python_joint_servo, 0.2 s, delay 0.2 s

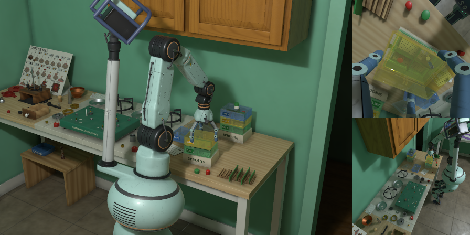R joints 12 -4 134 3 41 -111, 285 -62 135, 0 0 -100, -12 99 0, 116, tips 0 -66 148, 57 32 147, -58 32 147. Torso joints 212. Base. Camera -1469 -986 1116, 78 48 -41, 52 -85 0
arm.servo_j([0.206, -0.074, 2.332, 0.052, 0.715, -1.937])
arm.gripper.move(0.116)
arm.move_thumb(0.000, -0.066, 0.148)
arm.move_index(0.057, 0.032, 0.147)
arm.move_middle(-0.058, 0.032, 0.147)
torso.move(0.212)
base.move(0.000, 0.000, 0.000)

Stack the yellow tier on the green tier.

arm.servo_j([0.205, -0.058, 2.342, 0.054, 0.689, -1.939])
arm.gripper.move(0.119)
arm.move_thumb(0.000, -0.069, 0.148)
arm.move_index(0.060, 0.033, 0.147)
arm.move_middle(-0.060, 0.034, 0.147)
